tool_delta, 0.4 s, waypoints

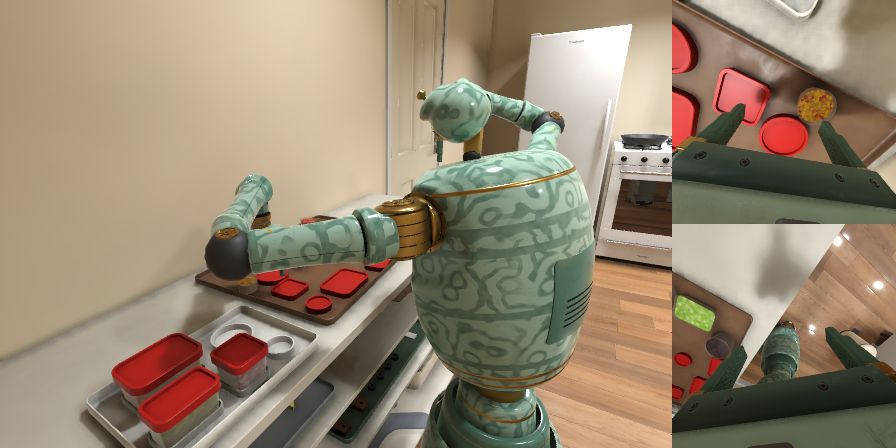R 406 210 1269, 0 100 1, 97 0 22, 110. L -212 418 878, 1 100 0, -95 1 32, 103. Base. Camera 484, -1 33 95, 100 5 0

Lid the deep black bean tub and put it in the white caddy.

R500500500500500500500 L441514508499499496500 B500500500
